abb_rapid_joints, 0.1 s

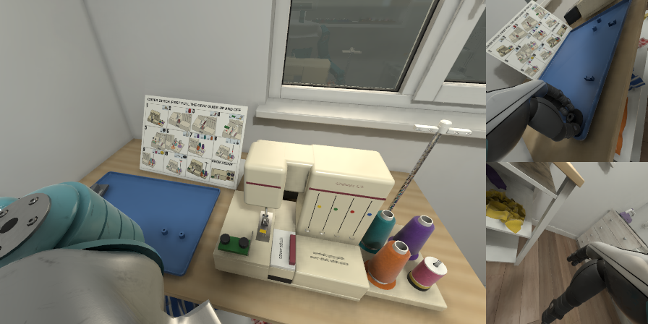R joints -23 38 1 114 20 -43 20, 341 -361 678, 0 0 -100, 100 0 0, 96, tips 15 -12 123, 21 106 124, 4 106 125. L joints 116 140 -111 40 128 -78 -101, -89 710 822, 0 0 -100, -99 -12 0, 26, tips 15 -27 125, 24 -67 126, 6 -67 125. Torso joints 272. Base. Head 52 37. Camera 136 68 1341, 49 63 -60, 79 -62 0
T_ROB_R: MoveAbsJ [-23.2,37.8,1.0,114.1,20.2,-42.7,20.5], vmax, fine, tool0;
T_ROB_R: g_MoveTo 96.0;
T_ROB_R: Set_thumb [15.0,-12.0,123.1];
T_ROB_R: Set_index [21.2,105.6,124.2];
T_ROB_R: Set_middle [4.0,106.3,125.3];
T_ROB_L: MoveAbsJ [115.9,140.4,-111.5,39.5,127.7,-77.7,-101.2], vmax, fine, tool0;
T_ROB_L: g_MoveTo 25.6;
T_ROB_L: Set_thumb [15.1,-26.6,124.6];
T_ROB_L: Set_index [24.3,-66.9,125.5];
T_ROB_L: Set_middle [6.5,-67.4,125.1];
Set_torso [271.9];
Set_base [0.0,0.0,0.0];
Set_head [52.0,36.9];

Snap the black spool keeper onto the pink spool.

T_ROB_L: MoveAbsJ [115.8,140.5,-111.5,39.6,127.7,-77.6,-101.1], vmax, fine, tool0;
T_ROB_L: g_MoveTo 15.3;
T_ROB_L: Set_thumb [15.1,-33.6,124.6];
T_ROB_L: Set_index [24.3,-60.9,125.5];
T_ROB_L: Set_middle [6.5,-62.4,125.1];
Set_base [0.0,-0.1,0.0];
